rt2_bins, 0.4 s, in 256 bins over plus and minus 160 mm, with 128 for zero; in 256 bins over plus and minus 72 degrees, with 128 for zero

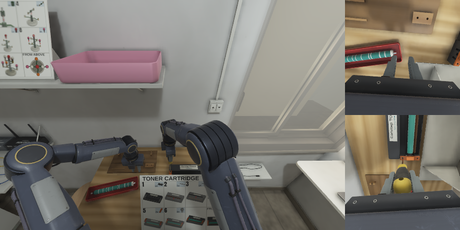R 494 12 210, -1 0 -100, -99 -11 1, 32. L 464 213 128, 0 0 -100, 1 -100 0, 26. Base. Camera 61 1 822, 81 0 -59, 0 -100 0

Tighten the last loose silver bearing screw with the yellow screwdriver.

0 128 128 135 128 128 151 255 128 128 128 128 128 128 195 128 128 128
